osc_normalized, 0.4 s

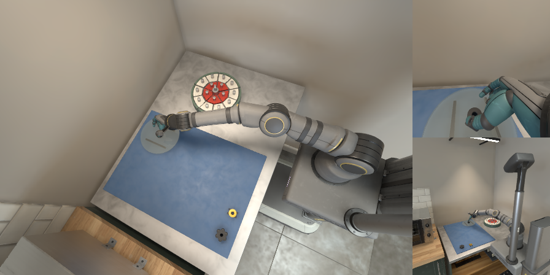R 769 135 68, 34 48 -81, 82 -57 1, 30, tips 13 10 104, 13 69 106, 5 37 62. Base. Camera 342 320 855, 24 -28 -93, -90 -43 -10

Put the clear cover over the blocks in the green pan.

[-0.001, -0.001, -0.026, 0.000, 0.000, 0.000, 0.26, 0.000, 0.000, 0.000, 0.000, 0.000, 0.000, 0.000, 0.000, 0.000, 0.000, 0.000, 0.000]
